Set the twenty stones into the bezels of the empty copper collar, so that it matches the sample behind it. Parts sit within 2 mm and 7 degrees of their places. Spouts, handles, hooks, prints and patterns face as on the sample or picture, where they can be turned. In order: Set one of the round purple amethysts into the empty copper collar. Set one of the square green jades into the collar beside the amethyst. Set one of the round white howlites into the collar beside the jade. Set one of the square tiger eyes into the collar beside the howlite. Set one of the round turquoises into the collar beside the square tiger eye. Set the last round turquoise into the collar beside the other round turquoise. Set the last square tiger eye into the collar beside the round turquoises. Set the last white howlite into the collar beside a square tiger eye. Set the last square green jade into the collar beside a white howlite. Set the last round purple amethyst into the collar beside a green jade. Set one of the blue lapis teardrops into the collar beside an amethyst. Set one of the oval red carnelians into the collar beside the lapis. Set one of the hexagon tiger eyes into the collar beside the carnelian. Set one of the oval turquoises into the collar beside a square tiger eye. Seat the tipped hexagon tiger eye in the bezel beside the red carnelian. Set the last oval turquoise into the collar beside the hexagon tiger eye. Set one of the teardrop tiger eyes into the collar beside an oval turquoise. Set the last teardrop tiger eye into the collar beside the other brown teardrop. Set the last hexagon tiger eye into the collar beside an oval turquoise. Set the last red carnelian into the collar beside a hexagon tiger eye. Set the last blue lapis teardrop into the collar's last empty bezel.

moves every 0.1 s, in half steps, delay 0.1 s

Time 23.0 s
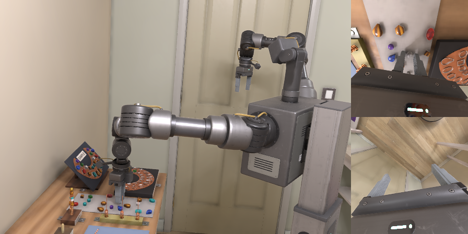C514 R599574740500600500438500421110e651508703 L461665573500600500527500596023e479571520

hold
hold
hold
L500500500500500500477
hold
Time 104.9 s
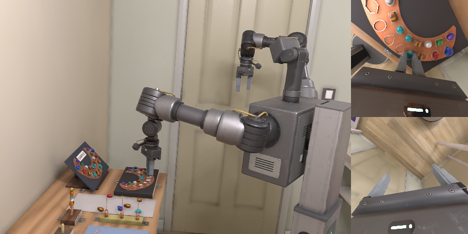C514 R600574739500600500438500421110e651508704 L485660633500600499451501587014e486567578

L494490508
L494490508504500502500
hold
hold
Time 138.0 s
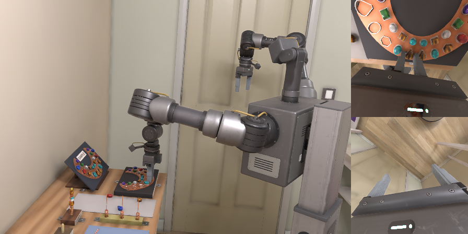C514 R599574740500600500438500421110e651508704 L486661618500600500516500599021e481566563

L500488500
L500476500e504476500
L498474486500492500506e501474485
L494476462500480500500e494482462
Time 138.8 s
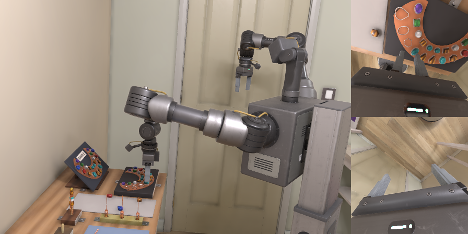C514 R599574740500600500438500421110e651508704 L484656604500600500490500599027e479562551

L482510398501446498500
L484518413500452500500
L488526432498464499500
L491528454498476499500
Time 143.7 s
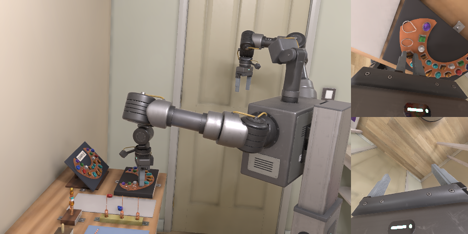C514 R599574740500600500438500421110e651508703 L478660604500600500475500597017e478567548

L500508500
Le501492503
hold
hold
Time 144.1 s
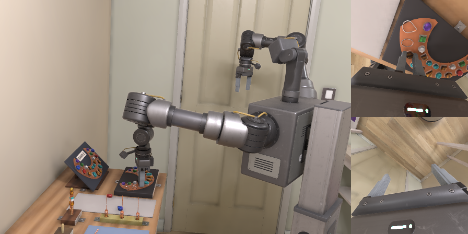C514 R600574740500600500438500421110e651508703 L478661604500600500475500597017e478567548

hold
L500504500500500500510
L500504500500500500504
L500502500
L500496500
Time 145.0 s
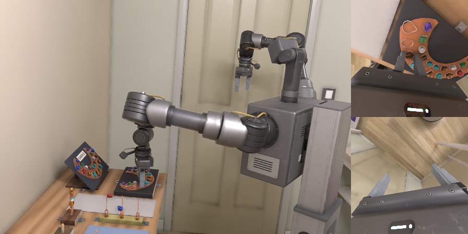C514 R599575740500600500438500421110e651508703 L478661604500600500475500597021e478566548

L449484462500508500500
L428494452500512500500
L417500447500514500500
L413504445500514500500
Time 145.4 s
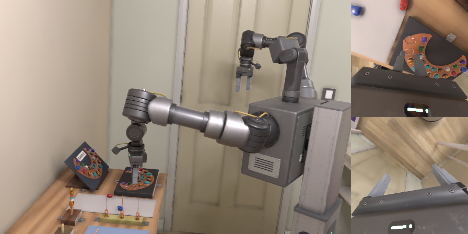C514 R600574740500600500438500421110e651508703 L469656598500600500480500598025e478563542

L421510448500514500500
L429518454499512502500
L446526465499510502500
L464530478
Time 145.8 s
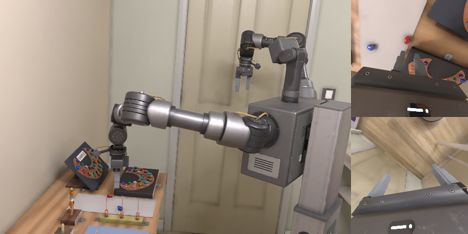C514 R599574740500600500438500421110e651508703 L453658588500600500489500599025e478565537

L481524489
L494512495
hold
hold
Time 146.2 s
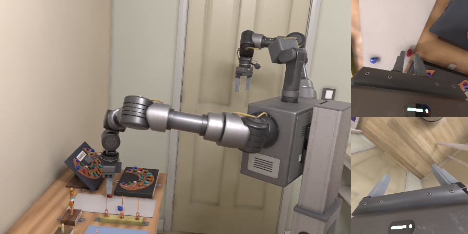C514 R599574740500600500438500421110e651508703 L448662585500600500492500600025e477568537

hold
hold
L499510502
L502518501500502500500e499504506
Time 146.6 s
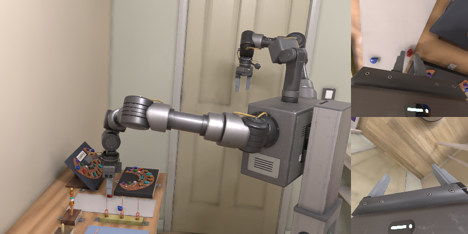C514 R599574740500600500438500421110e651508703 L448662585500600500492500600025e477568537

L502520501
L500514500
L500510500
hold
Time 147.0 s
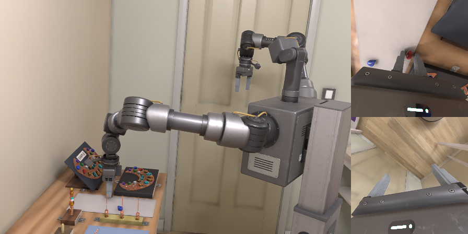C514 R599574740500600500438500421110e651508704 L448666585500600500493500600025e477569538

L500502500
L500500500500500500475
hold
hold
hold
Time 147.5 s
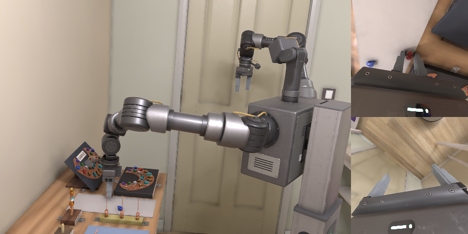C514 R599574740500600500438500421110e651508704 L448666585500600500493500600021e477569538

hold
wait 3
L500482500
L504464502500502500500
L515450510500518500500
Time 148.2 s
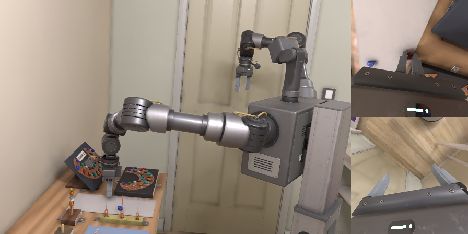C514 R599574740500600500438500421110e651508704 L448665585500600500493500600014e477569538

L533452518500540500500
L550462531500564500500
L560474538500578500500
L565486540500584500500e506472525
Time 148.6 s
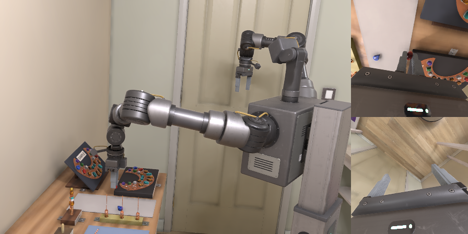C514 R599574740500600500438500421110e651508704 L454656588500600500517500599014e478562537

L567496541501584498500e506476529
L560504536501574498500
L550510529501562498500
L534512521500544500500
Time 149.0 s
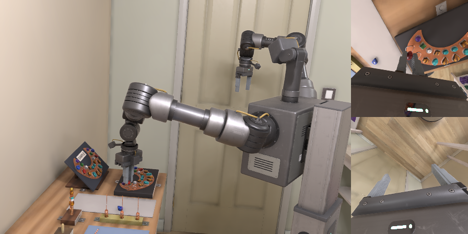C514 R599574740500600500438500421110e651508704 L467655596500600500567500574014e479558542

L521512512500526500500
L508512506500512500500
L504512502
L500510500
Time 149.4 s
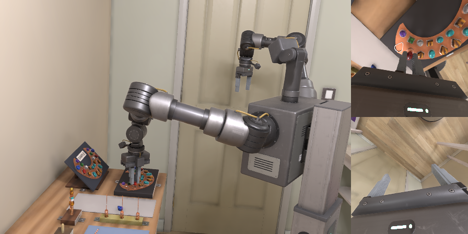C514 R599574740500600500438500421110e651508704 L472657599500600500582500558014e479558545

hold
hold
hold
L500502500
L500506500
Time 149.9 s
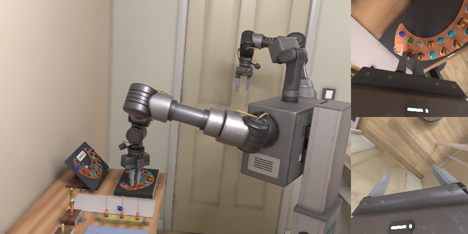C514 R599574740500600500438500421110e651508704 L472659599500600500582500558014e479559546

L500510500
L500510500
L500510500
L500508500
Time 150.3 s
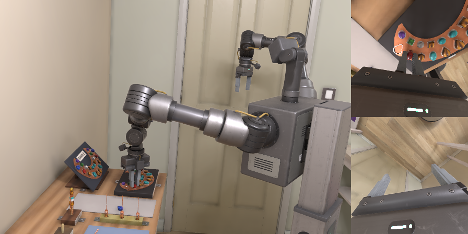C514 R599574740500600500438500421110e651508704 L472660599500600500582500558014e479560546

L500506500
hold
hold
L500502500500500500510
L500502500500500500504
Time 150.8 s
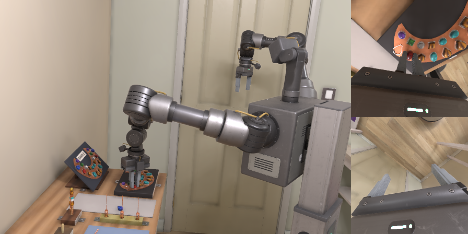C514 R600574740500600500438500421110e651508704 L472661599500600500582500558014e479561546

hold
L500496500
L500488500
L500478500
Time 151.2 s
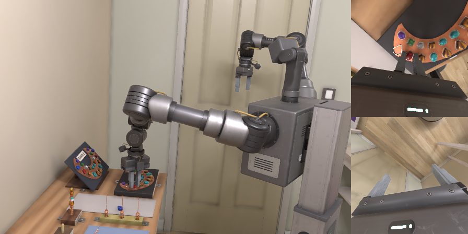C514 R599574740500600500438500421110e651508704 L472661599500600500582500558018e479561546

L498474486500498500509
L492476461500494500500
L487484431500490500500
L479492405500488500500
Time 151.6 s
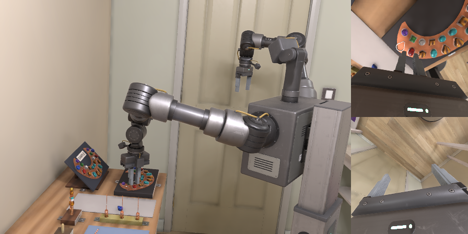C514 R599575740500600500438500421110e651508704 L471657596500600500581500559021e479558542

L474498392500486500500
L476504389501486498500e509522393
L478510394500486500500e512534397
L482518409500488500500
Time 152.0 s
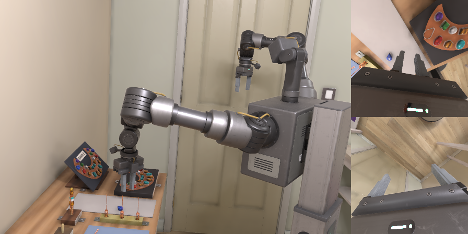C514 R599574740500600500438500421110e651508704 L466656576500600500575500566027e480560523

L485524430498490499500
L490528455498494499500
L495524478
hold
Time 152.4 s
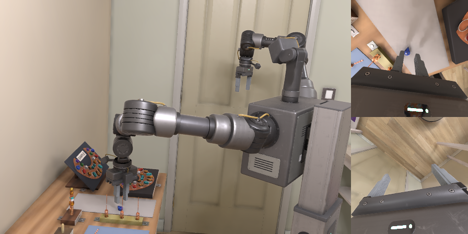C514 R599574740500600500438500421110e651508704 L463660561500600500570500571027e482565510

L499504497
L500500500
hold
hold
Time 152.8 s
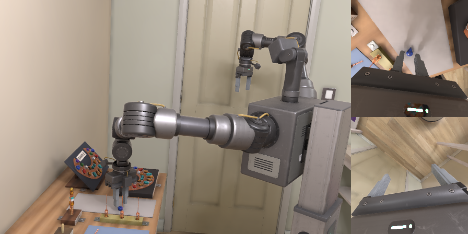C514 R599574740500600500438500421110e651508704 L463662560500600500570500571027e482566509

hold
L500508500500498500500
L500518500
L500520500
L500516500
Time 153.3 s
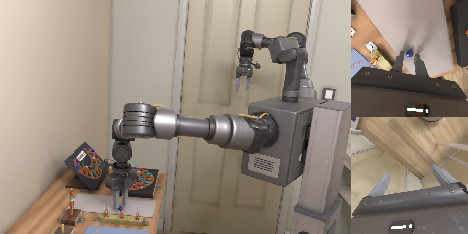C514 R599574740500600500438500421110e651508704 L463664560500600500570500572027e482567509

Le499518497
L502504501
L501502498
hold
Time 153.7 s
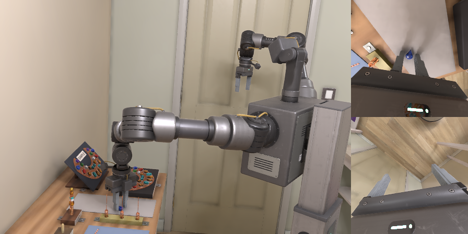C514 R599574740500600500438500421110e651508704 L463666560500600500570500572027e481570509

L500500500
L499500502500500500473
hold
hold
hold
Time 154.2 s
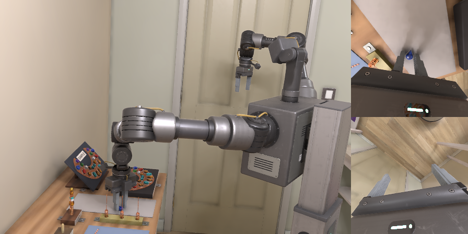C514 R599574740500600500438500421110e651508704 L463666560500600500570500572018e481570509

hold
hold
L503482499
L501464503500502500500
L502452523500512500500
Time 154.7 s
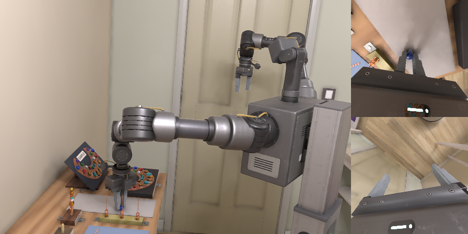C514 R599574740500600500438500421110e651508704 L463664560500600500570500572017e481570509

L502450547500524500500
L503460577500536500500
L501474594500544500500
L501488603500550500500
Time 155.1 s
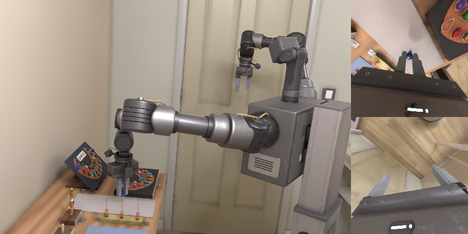C514 R599574740500600500438500421110e651508704 L463656571500600500582500558017e480565515

L503498599500550500500
L503504590502546501500
L504508575502536501500
L503510553502526501500
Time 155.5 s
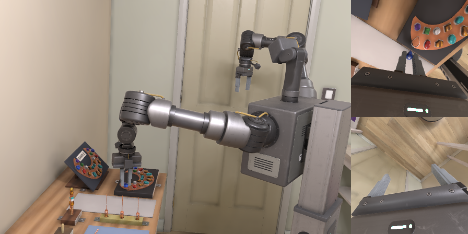C514 R599574740500600500438500421110e651508704 L464655590500600500596500529017e478563534

L502512532500516500500
L498514513e500502518
L498514504e500502509
L500508500
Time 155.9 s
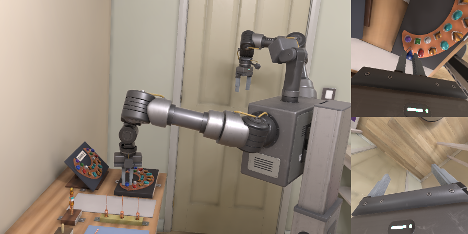C514 R599574740500600500438500421110e651508704 L464658596500600500598500519017e478564542

L501504498
hold
hold
L500504500
L500508500500502500500
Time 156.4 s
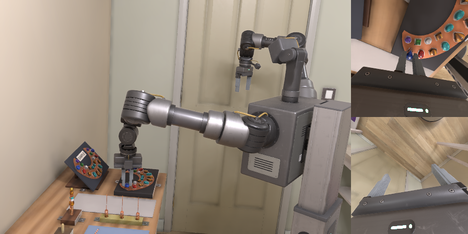C514 R599574740500600500438500421110e651508704 L464659596500600500598500519017e478564542

L500510500
L500508500
L501508498
L501508498
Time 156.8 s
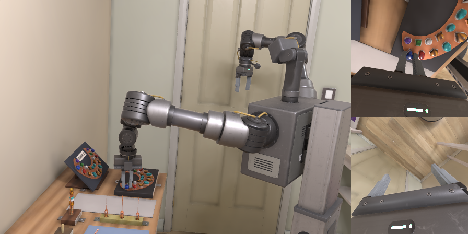C514 R599574740500600500438500421110e651508704 L464660596500600500598500518017e478565542

L500506500
hold
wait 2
L500504500500500500510
L500504500500500500504
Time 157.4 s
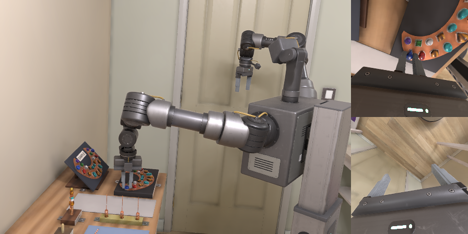C514 R599574740500600500438500421110e651508704 L464661596500600500598500518017e477566542

L500502500
L503496499
L500486500
L500470500
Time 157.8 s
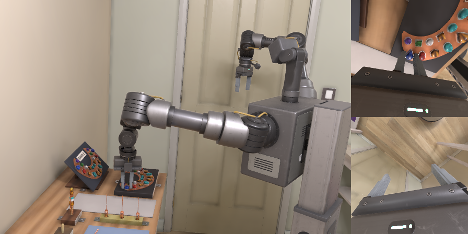C514 R599574740500600500438500421110e651508704 L464661596500600500598500518021e477566542

L504448497500500500524
L512426493
L529412485
L547402476e518428462
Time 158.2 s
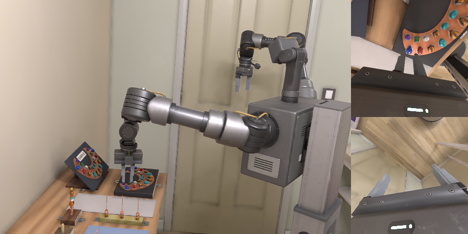C514 R599574740500600500438500421110e651508704 L465652595500600500598500518024e478560540

L562408468e524422456
L572420461e524434454
L567444463e520454459
L551464473e518460471
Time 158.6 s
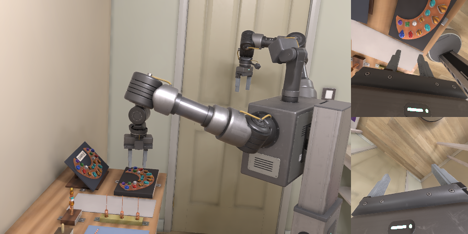C514 R599574740500600500438500421110e651508704 L476634590500600500598500518045e482547531

L530480483e514470485
L514492494e509484495
hold
hold
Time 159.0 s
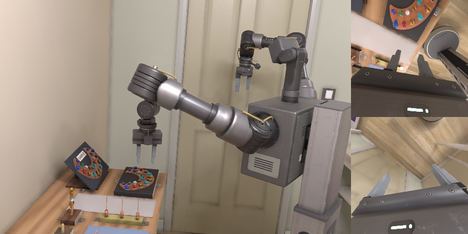C514 R599574740500600500438500421110e651508704 L483629586500600500598500518045e485541527

L500498500
hold
hold
hold
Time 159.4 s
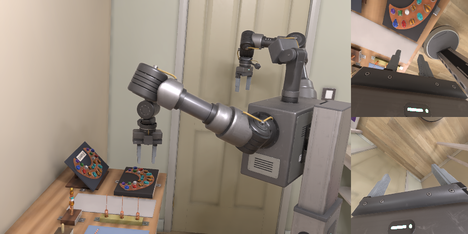C514 R599574740500600500438500421110e651508703 L483629586500600500598500518045e485541527

hold
hold
hold
hold
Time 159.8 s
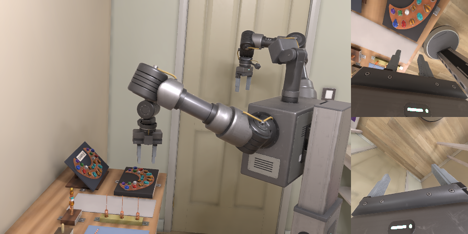C514 R599574740500600500438500421110e651508703 L483629586500600500598500518045e485541527

L500500500
done
